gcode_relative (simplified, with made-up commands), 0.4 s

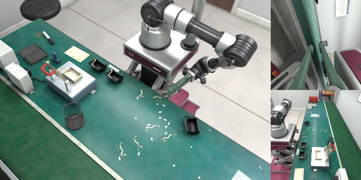R 158 204 5, 98 -17 -8, 8 0 100, 20. Camera 884 546 982, -49 -38 -78, -64 77 2

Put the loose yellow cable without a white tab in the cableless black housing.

G91 G1 X5.3 Y-3.2 Z-2.3 A0.0 B0.0 C0.0 S11.6
